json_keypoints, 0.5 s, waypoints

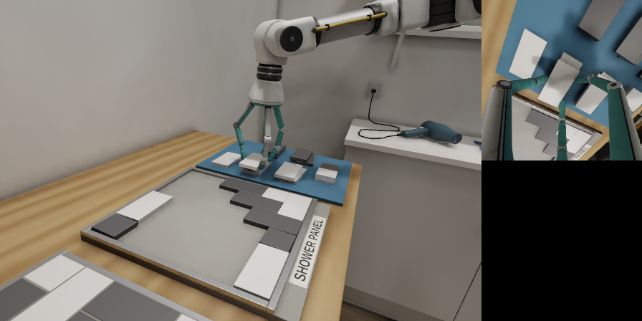R 557 -426 43, 1 0 -100, -100 6 -1, 62, tips 0 -39 199, 31 19 200, -31 19 199. Base. Camera 373 253 303, 30 -88 -36, -93 -35 8
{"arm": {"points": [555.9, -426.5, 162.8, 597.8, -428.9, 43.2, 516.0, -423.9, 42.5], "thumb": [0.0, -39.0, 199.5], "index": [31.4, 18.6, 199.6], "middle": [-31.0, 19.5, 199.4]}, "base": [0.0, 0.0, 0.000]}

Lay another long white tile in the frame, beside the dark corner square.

{"arm": {"points": [572.0, -290.7, 179.4, 615.5, -293.1, 62.7, 549.2, -289.5, 56.9], "thumb": [0.0, -31.8, 198.5], "index": [28.9, 13.0, 199.0], "middle": [-29.5, 14.0, 198.6]}}
